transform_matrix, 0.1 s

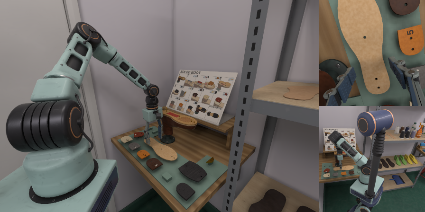R 478 -158 848, 0 -1 -100, -71 70 -1, 76. Base. Camera -234 -275 1284, 94 11 -32, 10 -99 -4
matrix: -0.704 -0.710 0.003 0.478 -0.710 0.704 -0.010 -0.158 0.005 -0.009 -1.000 0.848; gripper: 0.076
base: 0.000 0.000 0.000

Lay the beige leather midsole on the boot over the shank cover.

matrix: -0.703 -0.711 0.003 0.477 -0.711 0.703 -0.010 -0.157 0.005 -0.009 -1.000 0.843
